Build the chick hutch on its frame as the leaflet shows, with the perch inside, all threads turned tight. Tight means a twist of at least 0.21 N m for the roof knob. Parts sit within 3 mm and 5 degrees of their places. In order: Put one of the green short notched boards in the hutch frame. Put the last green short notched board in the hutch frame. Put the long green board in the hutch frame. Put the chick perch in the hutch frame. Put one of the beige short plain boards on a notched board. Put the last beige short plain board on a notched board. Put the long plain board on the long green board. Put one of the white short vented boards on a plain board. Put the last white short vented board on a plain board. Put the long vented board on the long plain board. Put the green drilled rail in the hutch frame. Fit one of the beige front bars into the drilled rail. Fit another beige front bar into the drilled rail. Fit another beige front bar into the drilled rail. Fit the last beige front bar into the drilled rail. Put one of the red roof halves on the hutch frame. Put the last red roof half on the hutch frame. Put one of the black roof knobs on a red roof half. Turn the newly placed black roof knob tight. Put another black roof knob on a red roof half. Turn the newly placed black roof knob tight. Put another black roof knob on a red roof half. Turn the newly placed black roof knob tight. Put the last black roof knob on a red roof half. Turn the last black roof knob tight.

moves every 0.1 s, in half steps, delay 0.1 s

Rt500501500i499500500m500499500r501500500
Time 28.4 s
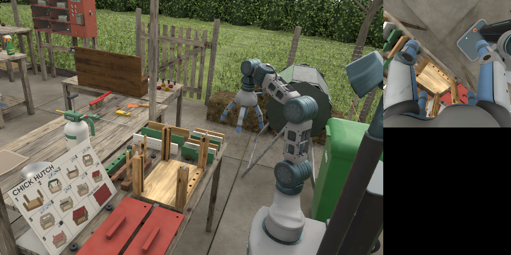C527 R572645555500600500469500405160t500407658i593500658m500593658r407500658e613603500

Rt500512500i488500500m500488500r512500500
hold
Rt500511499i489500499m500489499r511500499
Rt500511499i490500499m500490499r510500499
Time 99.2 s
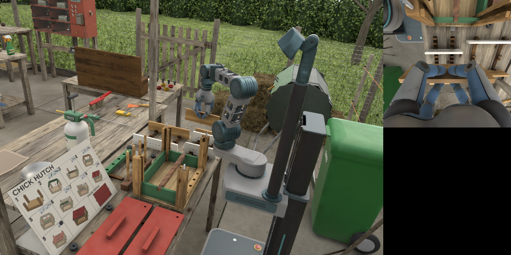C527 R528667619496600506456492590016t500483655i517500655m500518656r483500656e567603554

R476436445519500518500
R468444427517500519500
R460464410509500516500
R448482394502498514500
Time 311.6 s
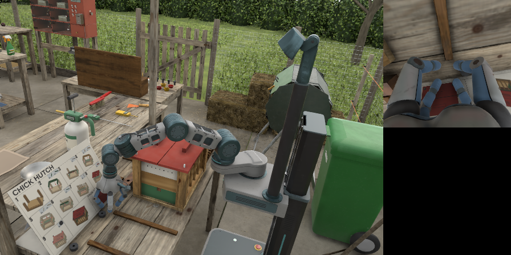C527 R426733497494600498404494472046t500467657i533500658m500533657r467500657e494640517

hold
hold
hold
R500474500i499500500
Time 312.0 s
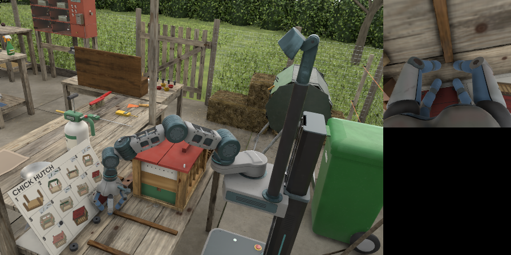C527 R426735496494600498404494472046t500467657i533500658m500533657r467500657e494642517

R501446502t500506498i489500496m500490497r510500497
R494414505t500502500i498500500m500498500r503500500
R487400510499502503500t500508497i486500495m500487495r513500495
R484412514t500498501i502500501m500502501r498500501
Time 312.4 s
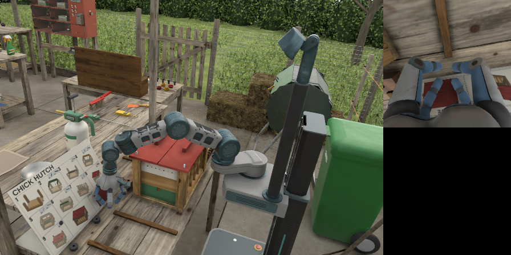C527 R426725497494600498404494472038t500471656i527500656m500528656r472500656e495637518

R486436513499500503500t500505498i491500497m500491497r509500497
R491468509t500496502i507500503m500507503r494500503
hold
Rt500496502
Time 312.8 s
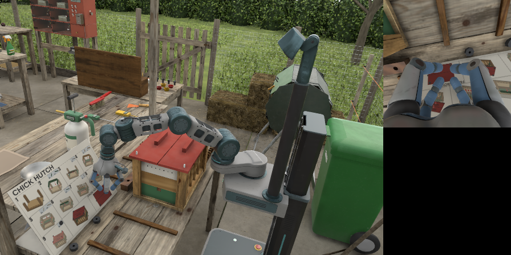C527 R423710499492600497404491473031t500473655i523500655m500523655r477500655e497633520

Ri504500501m500503501
hold
hold
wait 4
R498506490503480501500t500503499i495500499m500496499r504500499
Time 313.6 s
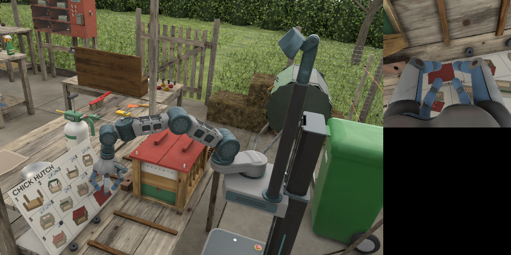C527 R423710499492600498404491473042t500469657i531500658m500530657r470500657e497633520

R497512477504460505500t500510496i485500494m500486494r514500494e500508480
R495518469505446506500t500504499i494500498m500494498r506500498e502508475
R495518465507438506500t500509497i486500494m500486494r514500494e500514476
R495520463510434507500t500496502i507500503m500507503r493500503e499516478
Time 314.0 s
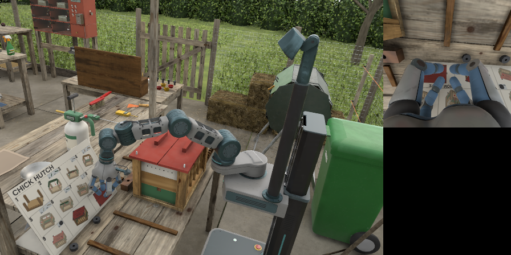C527 R422713494489599498418490444027t500476655i521500654m500521654r479500654e497635517

R495520463510432507500m500508504e499516478
R495520463510432507500
R495520463510434507500t500498501
R495520463510434507500
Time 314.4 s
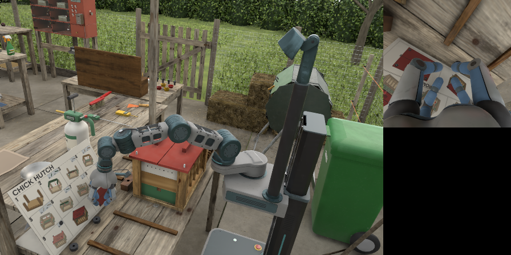C527 R421718486486599499456492410036t500472657i527500657m500527657r473500657e496639513

R494520466510436509500
R493526470511440506500
R493534475511448504500
R492546482506470504500
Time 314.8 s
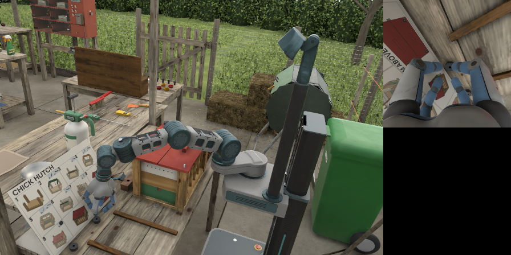C527 R419723479482598499501499400037t500472657i528500657m500528658r472500657e496644508

R492552488502490504500
R494548496
R496536500
R500520500
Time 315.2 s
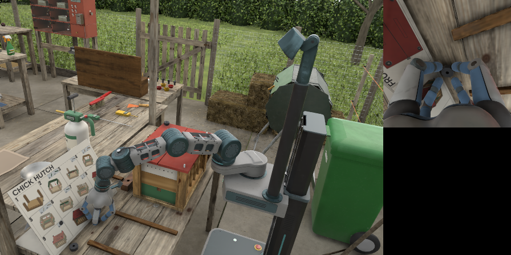C527 R418733477481598499510501401037t500472657i528500657m500528658r472500657e495652506

hold
Rr499500501
hold
Rt500505500i496500501m500494500r504500501
Rt500504499i498500499m500496498r502500499
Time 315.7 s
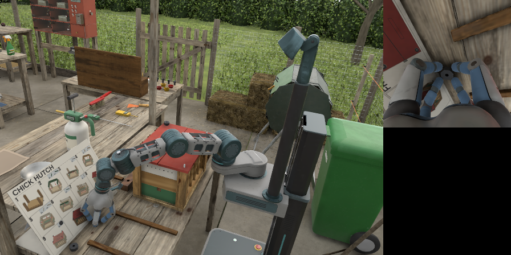C527 R418735477480598499510501401035t500473657i526500657m500527658r474500657e494653506

Rt500510496i485500494m500483493r515500494
Rt500518491i472500485m500471484r529500484
R500496500t500520489i469500482m500469482r531500482
R503474501t500519490i471500483
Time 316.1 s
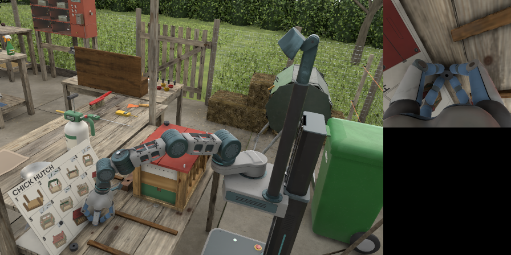C527 R418735477481598499510501401024t500478656i521500655m500521656r478500656e494653506

R504450500
R504420498495500502500
R504402494490498507500
R514398496489496509500t500520490i470500482m500469481r531500481
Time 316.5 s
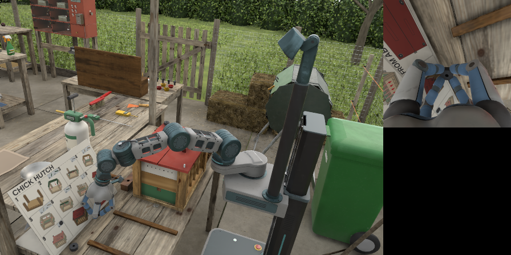C527 R418722476479598496511499401023t500478655i521500655m500521656r479500656e496646507

R530406500489494509500
R560416513495492502500
R586424525501488497500t500522488i467500478m500466477r534500478
R599426530504486498500
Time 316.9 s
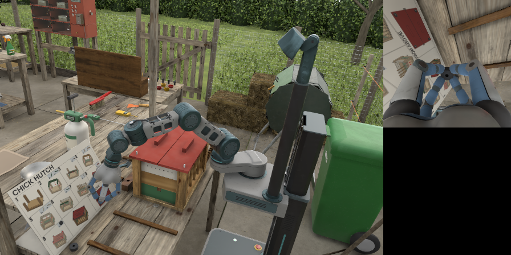C527 R430700478475596490517494402023t500479655i521500655m500521656r479500656e509620517

R602428531505486498500
R602428531505486496500
R600428532505488496500
R600428532505488496500
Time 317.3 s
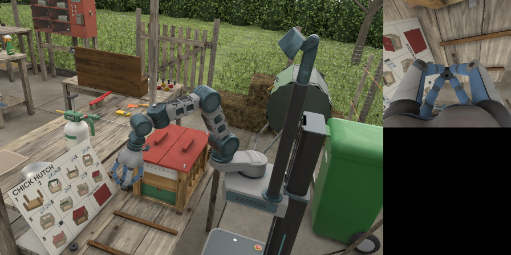C527 R449687484476596490526496404023t500479655i521500655m500521656r479500656e524608524

R599428530506486495500
R601430530506488495500
R602434531505488496500
R608448535504486494500
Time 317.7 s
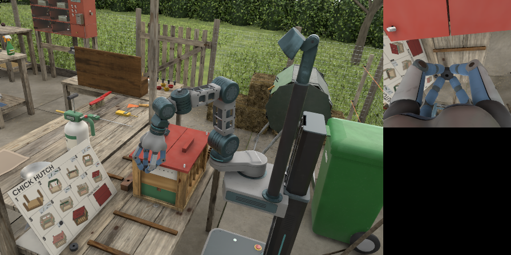C527 R471671491478597491535499406023t500479655i521500655m500521656r479500656e543601535

R612468536506482493500
R614492535506484495500
R611508534505488496500e572522560
R588516526503492497500
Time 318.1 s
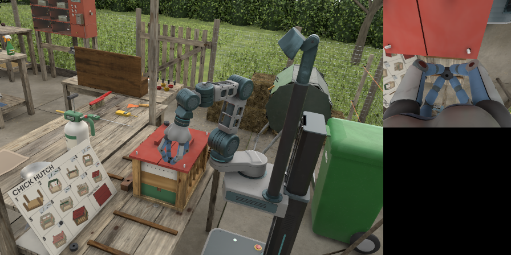C527 R499667499481598491546501411023t500479655i521500655m500520656r479500656e565603553

R558518518503494497500
R527512508
R510504502
hold
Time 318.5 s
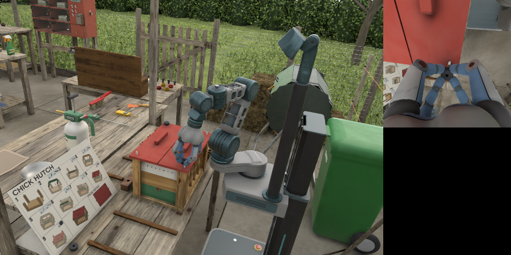C527 R506669502482598491548501412023t500479655i521500655m500520656r479500656e569606558

hold
hold
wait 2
R501500502
R502502505
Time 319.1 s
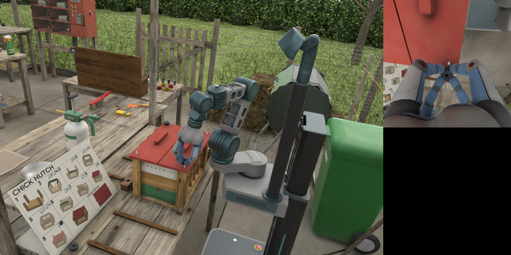C527 R507669502483598492548501412023t500479655i521500655m500520656r479500656e569606557

R504504509
R502506510
R501506508
R502508504
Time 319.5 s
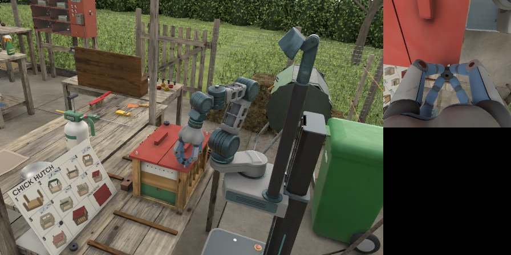C527 R507671504483598492548501412023t500479655i521500655m500520656r479500656e570606559

R501510502
R500512500
R500512500
R500512500
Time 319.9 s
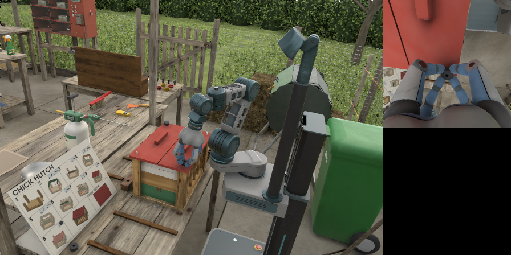C527 R507673504483598492548501412023t500479655i521500655m500520656r479500656e570606559

R500510500
R500508500
hold
R500500500
hold
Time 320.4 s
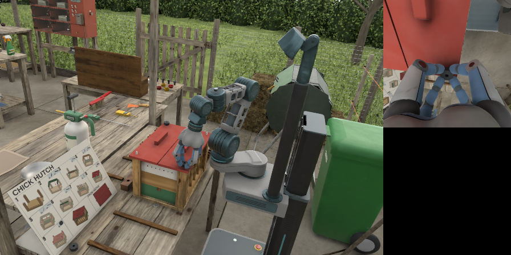C527 R507674504483598492548501412023t500479655i521500655m500520656r479500656e570606559

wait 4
Rt500515492i475499486m500475485r525499486
R500500500500498500500t500505498i492500497m500492497r508500497
Rt500499500i501500500m500501500r499500500
R500500500500498500500t500497500i503500500m500503500r497500500
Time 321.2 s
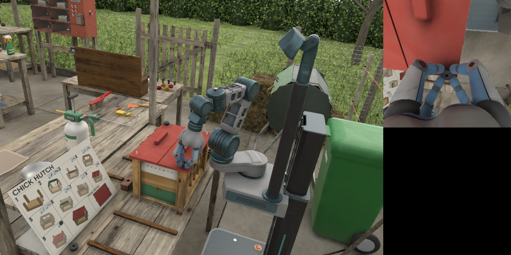C527 R507674504483598492549501413025t500478656i522500656m500521656r478500656e570606559

R499502498505486496500t500495500i505500500m500506500r495500500
R497502499510470489500t500491500i510500500m500510500r491500500
R497502499514458483500t500492501i509500501m500509501r491500501
R497500499513448481500r494500501
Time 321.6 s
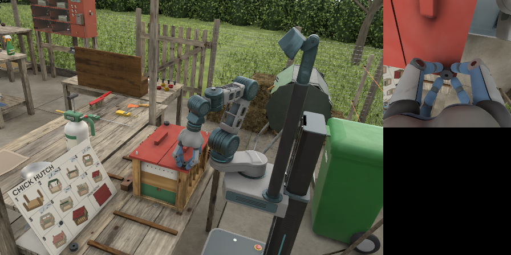C527 R507674504488599494558502419036t500472656i527500656m500527656r472500656e568605557

R497500499511438486500t500498501
R497500499508430492500i501500501
R500500500503426497500
R501500502499428498500
